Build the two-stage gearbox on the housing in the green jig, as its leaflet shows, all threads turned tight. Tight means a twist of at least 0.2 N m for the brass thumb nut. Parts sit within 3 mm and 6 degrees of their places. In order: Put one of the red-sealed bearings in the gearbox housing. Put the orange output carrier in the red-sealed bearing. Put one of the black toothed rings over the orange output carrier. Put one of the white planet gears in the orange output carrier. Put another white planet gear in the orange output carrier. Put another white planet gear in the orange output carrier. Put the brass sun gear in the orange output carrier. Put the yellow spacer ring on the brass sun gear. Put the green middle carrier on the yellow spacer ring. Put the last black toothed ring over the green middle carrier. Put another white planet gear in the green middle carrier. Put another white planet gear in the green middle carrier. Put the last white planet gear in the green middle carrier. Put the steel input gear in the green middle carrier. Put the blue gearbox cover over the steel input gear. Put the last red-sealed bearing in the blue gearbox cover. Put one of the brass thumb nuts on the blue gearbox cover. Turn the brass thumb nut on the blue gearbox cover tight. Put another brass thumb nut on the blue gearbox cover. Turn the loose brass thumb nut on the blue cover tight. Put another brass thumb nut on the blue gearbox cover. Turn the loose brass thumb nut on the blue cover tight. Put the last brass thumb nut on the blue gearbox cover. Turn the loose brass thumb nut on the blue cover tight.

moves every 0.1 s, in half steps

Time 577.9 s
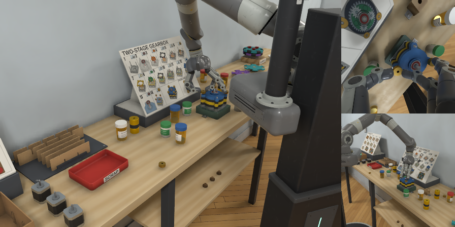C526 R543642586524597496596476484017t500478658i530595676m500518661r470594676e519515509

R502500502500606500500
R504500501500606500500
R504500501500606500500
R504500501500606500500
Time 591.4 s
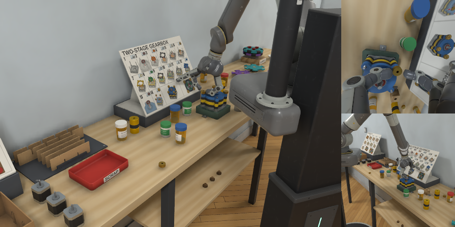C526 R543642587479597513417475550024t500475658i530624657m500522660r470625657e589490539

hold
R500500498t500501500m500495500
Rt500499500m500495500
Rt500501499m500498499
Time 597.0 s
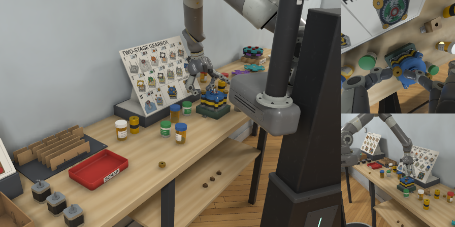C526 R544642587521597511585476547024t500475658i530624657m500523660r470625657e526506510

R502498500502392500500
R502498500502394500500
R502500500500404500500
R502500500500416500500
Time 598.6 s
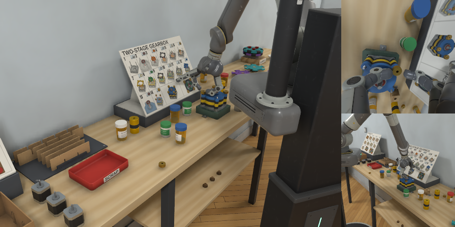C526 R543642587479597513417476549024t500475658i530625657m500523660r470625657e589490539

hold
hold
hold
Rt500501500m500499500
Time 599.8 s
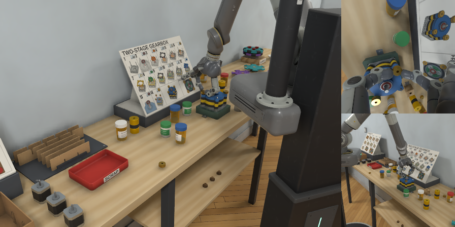C526 R543642587486597520447476582017t500477658i530620661m500517660r470620661e577488534

R498500498500570500500t500506498i500492506m500493497r500492506
R498500498502570498500i500492506r500492506
R498500500502570498500i500492506r500492506
R496500501500572500500i500492505r500492505
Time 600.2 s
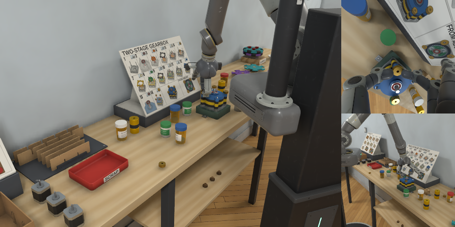C526 R544642587499597524497476597017t500477658i530611668m500518660r470611668e558488525

R496500501500576500500i500492505r500492505
R496500503502582500500i500492505r500492505
R496500503502590498500i500492505r500492505
R498500502500598498500
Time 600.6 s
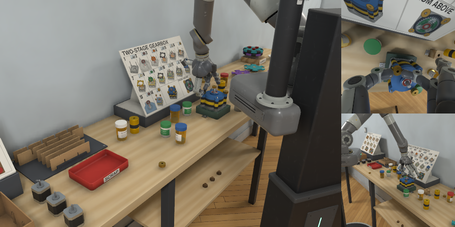C526 R544642586514597519557476579017t500477658i530601674m500518660r470601674e539495514

R498500502500604500500
R499500504502606500500e435564479
R499500504502606498500
R501500504502606498500
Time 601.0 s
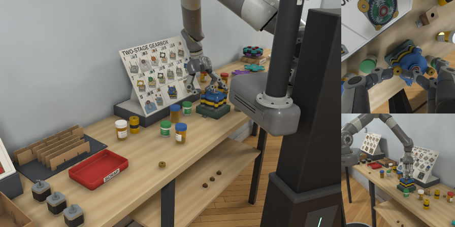C526 R544642586524597503596476513017t500477658i530599675m500518660r470599675e524509509

R501500504500604500500
R503500504500604500500
R503500504500606500500
R505500503500606500500
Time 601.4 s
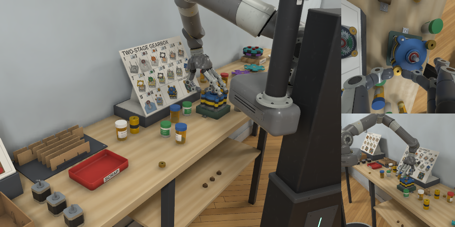C526 R543642586519597485576476439017t500477658i530599675m500518661r470599675e519520513

R504500501500606500500
R504500501500608500500
R504500501500608500500
R504500499500606500500
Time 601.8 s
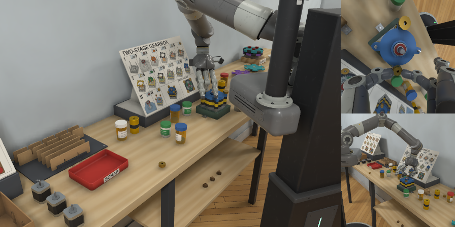C526 R543642586502597476507476403017t500477658i530599675m500518661r470599675e519527519

R504500499500594500500
R504500499498576500500
R504500497498550500500
R504500497500522500500
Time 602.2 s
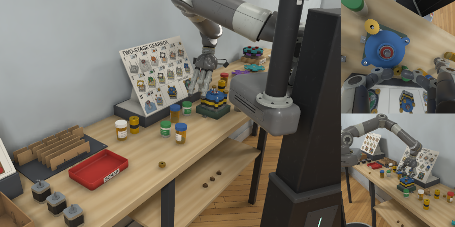C526 R543642586491597478462476411017t500477658i530599675m500518661r470599675e518530519

hold
R502500500
R502500500
R502500500500498500500t500502499m500496498
R502500500500496500500t500499500m500499500
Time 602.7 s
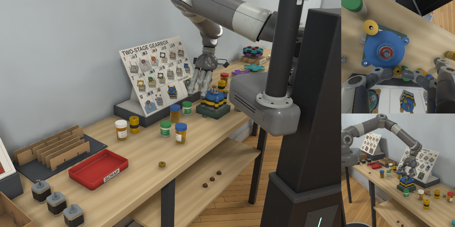C526 R543642586490597478461476411017t500477658i530599675m500518661r470599675e518530519

R502500500500490500500t500498500m500501500
R502500500500482500500t500497500m500503500
R500500500500456500500t500496500m500504500
R498500500500420500500t500499500i500508495m500504500r500508495
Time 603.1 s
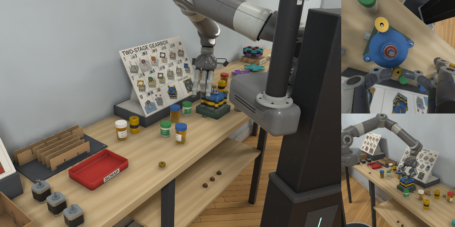C526 R543642586495597477478476405022t500475658i530599675m500520661r470599675e519529520

R498500500500398500500i500514491r500514491
R498500500500392500500i500519487r500515490
R500500498500390500500i500515489r500515489
R500498498500390500500i500511491r500512491
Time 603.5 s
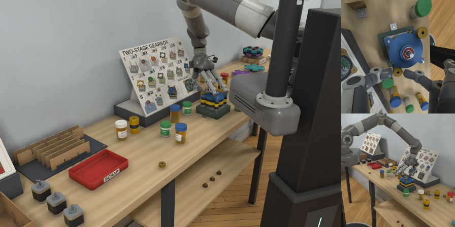C526 R544643586515597481563476426024t500475658i530619662m500523661r470618663e520523517

R498498498502392498500i500507494r500509493
R498500500502392498500
R500500500502392500500
R502498498500392500500i500501499r500501499
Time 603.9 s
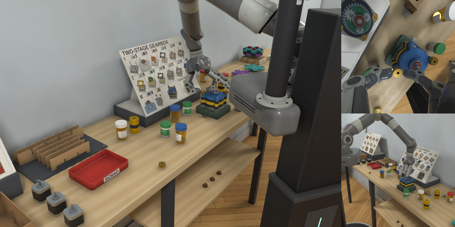C526 R544643587524597499597476498024t500475658i530624657m500523661r470624657e521514511

R502498498500392500500
R500500498502392500500
R502500498502392500500
R502498498500392500500
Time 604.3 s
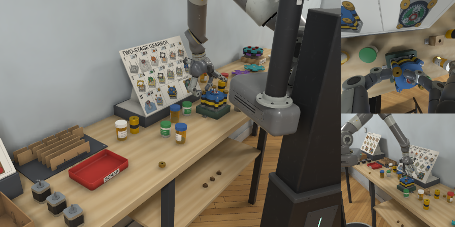C526 R543643587517597517566476572024t500475658i530624657m500523661r470623658e531501511

R502498500500398500500
R502500500500412502500
R502500500500420502500m500500499
R502498500500424502500
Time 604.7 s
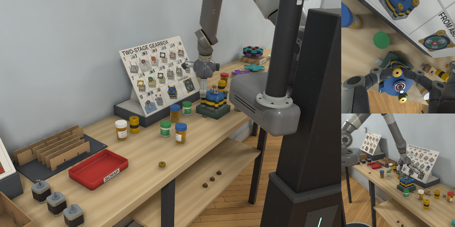C526 R543643587502597525504475597024t500475658i530624657m500522660r470623658e549491520

R504498499500428500500
R504500501498432500500
R502502502498432502500t500501499
R504502501498432502500
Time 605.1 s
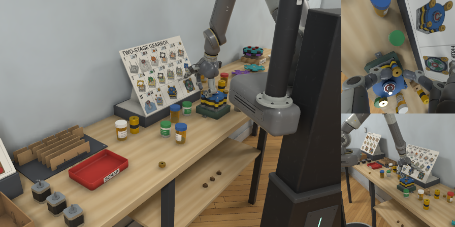C526 R543642587489597522453475585024t500475658i530624657m500523660r470623658e568487529

R504500501498432500500
R502500502498434500500
R502502502496438503500t500501500
R502502502496458503500
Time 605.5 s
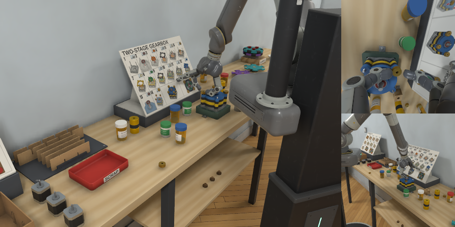C526 R543642587480597514418476552024t500475658i530624657m500523660r470623658e586489538

R504500501498484500500
hold
R500502498
hold
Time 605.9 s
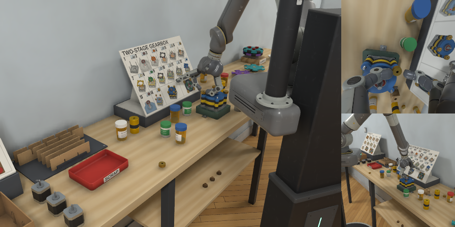C526 R543642587480597513417476550024t500476658i530624657m500523660r470623658e589490539

hold
hold
R500502500
hold
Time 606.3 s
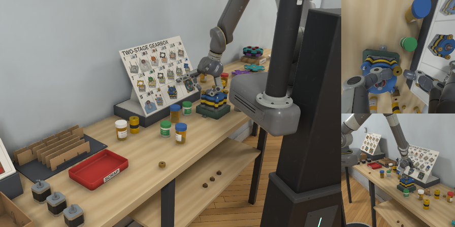C526 R543643587480597513417476550023t500476658i530624657m500523660r470623658e589490539

Rt500499500
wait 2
Rt500505500m500495500
hold
Rt500501500m500495500
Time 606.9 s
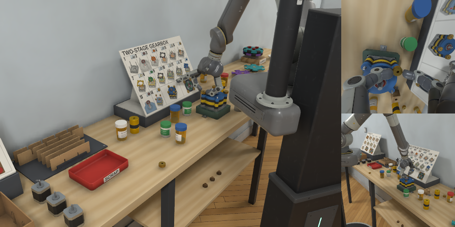C526 R543643587480597512417476550019t500477658i530624657m500519660r470623658e589490539

R498498500t500499500m500495500
Rt500501499i500499501m500498499r500501499
Rt500504498i500496504m500497498r500498502
Ri500494505r500496504
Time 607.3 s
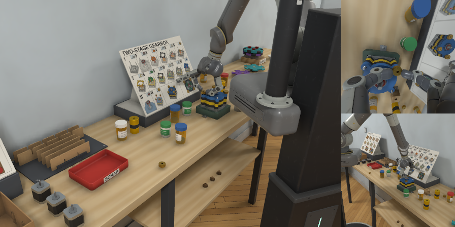C526 R543643587480597513417476550018t500476658i530623658m500518660r470622659e589490539

R500500500500506500500t500506498i500492506m500495498r500494505
R500500500500516500500i500492506m500494497r500493505
R500500500500536500500i500492506m500493497r500493505
R498500500500556500500t500506497i500492505m500492496r500492506
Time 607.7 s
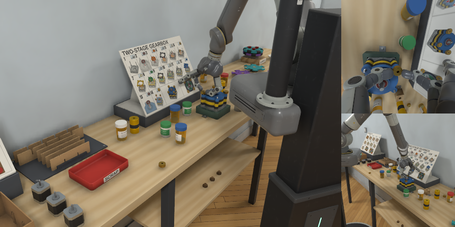C526 R543643587481597515425476562018t500477658i530614665m500518660r470614665e585489537

R498500500500566500500i500492505r500492505
R498500500500568500500i500492505r500492505
R498500500502570500500i500492505
R498500500502570500500i500492505r500493504
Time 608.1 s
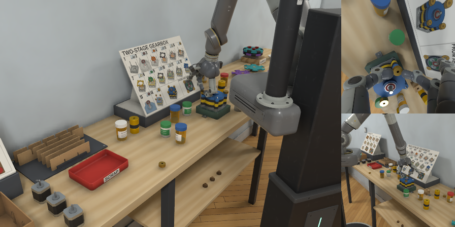C526 R544643587491597523466476591018t500477658i530604672m500518660r470605671e567488529

R498500500500570500500i500492504
R498500500500572500500
R498500500500578498500i500496502r500497501
R498500500500582498500
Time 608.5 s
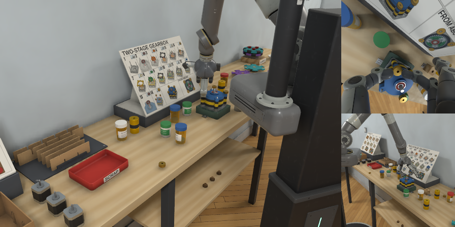C526 R544643587505597523520477595018t500477658i530596676m500518660r470599675e548491520

R498500500502590500500r500497501
R498500502502598500500i500499500r500496501
R498500502500602498500
R500500502500606498500
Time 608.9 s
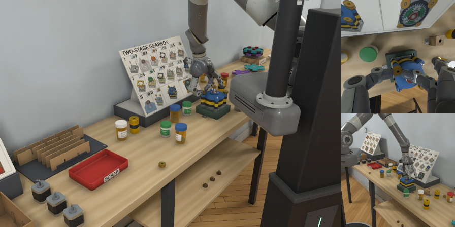C526 R544643586519597514579476557018t500477658i530594676m500518660r470595676e529502510

R500500502502606500500
R500500502502604500500e465558509
R503500504500604500500
R503500504500606500500
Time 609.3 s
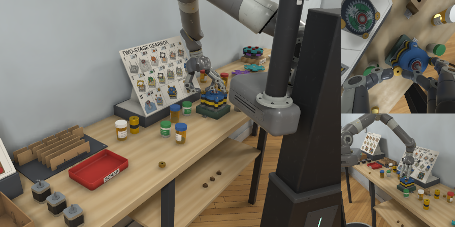C526 R543643586523597496595476481017t500477658i530594676m500518660r470594676e521515511

R504500501500606500500
R504500501500606500500
R504500501498606500500
R504500501498604500500
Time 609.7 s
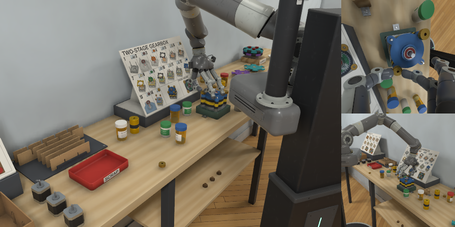C526 R543643586515597482560476423017t500477658i530594676m500518660r470594676e519524517

R504500499500606500500
R504500499500606500500
R504502497498594500500
R504500499498572500500
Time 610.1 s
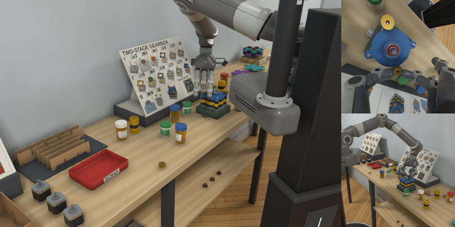C526 R543643586497597476487476404017t500477658i530594676m500518660r470594676e519529520

R504500499500546500500
hold
hold
hold
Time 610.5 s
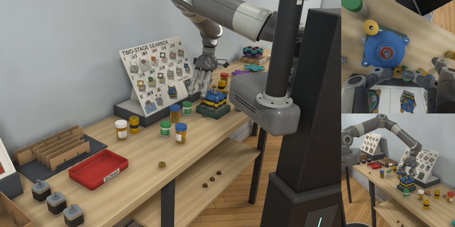C526 R543643586490597478461476411017t500477658i530594676m500518660r470594676e518530519

Rt500502499m500496498
R502500498500496500500t500499500m500501500
R502500498500486500500t500498500m500502500
R502500500500470500500t500497500m500503500
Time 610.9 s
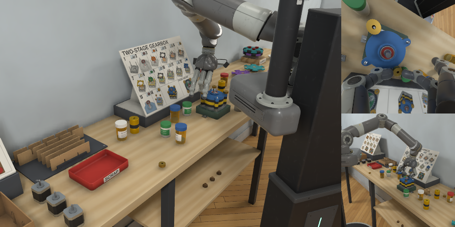C526 R543643586492597477468476408020t500476658i530594676m500519660r470594676e518530519

R500500500500436500500t500497500m500503500
R498500500500406500500t500499500i500507497m500503500r500507497
R498500500500394500500i500518490r500515492
R500500500500390500500i500520488r500521488
